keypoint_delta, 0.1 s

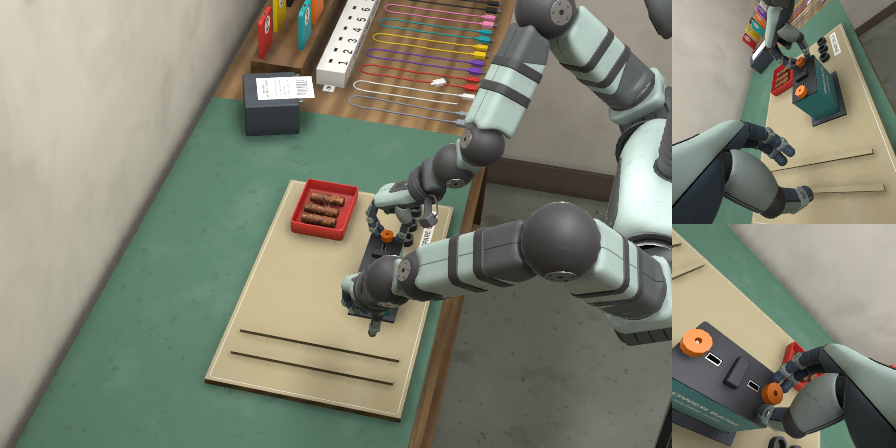R 116 1272 1414, -1 100 0, -88 -1 47, 25, tips 13 21 104, 20 60 106, 5 58 105, -9 37 47. L 72 1238 1179, -1 100 0, 36 1 -93, 34, tips 13 -16 104, 20 -63 105, 5 -63 105, -8 -34 55. Base. Camera 2236, 1 66 75, 100 -2 0

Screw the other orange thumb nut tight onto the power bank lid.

R499500501509501519489500481t500499500i500500500m500502500r500498504 L500500500498500505501500496t500500500i500500500m500500500r500500499 B500500500
